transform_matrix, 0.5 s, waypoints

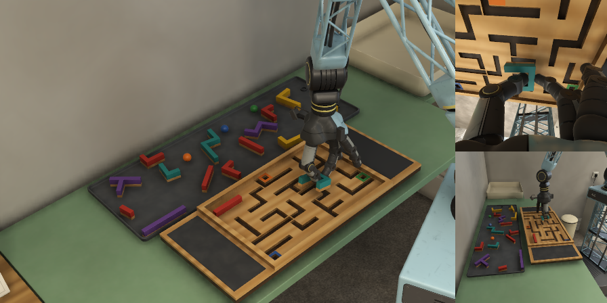R 494 -189 90, -3 13 -99, -35 -93 -11, 8, tips 0 -16 176, 30 101 173, 0 15 178, -30 106 172. Base. Camera -21 1083 1231, 42 -67 -61, -88 -48 -7
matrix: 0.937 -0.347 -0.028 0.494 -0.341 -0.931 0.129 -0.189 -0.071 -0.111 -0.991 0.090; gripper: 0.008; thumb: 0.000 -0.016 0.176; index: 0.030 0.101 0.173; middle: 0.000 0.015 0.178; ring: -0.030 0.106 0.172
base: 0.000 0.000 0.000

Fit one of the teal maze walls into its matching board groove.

matrix: 0.938 -0.346 -0.028 0.495 -0.340 -0.931 0.129 -0.188 -0.071 -0.111 -0.991 0.072; gripper: 0.000; thumb: 0.000 -0.011 0.174; middle: 0.000 0.007 0.175; ring: -0.030 0.105 0.172
base: 0.000 0.000 0.001
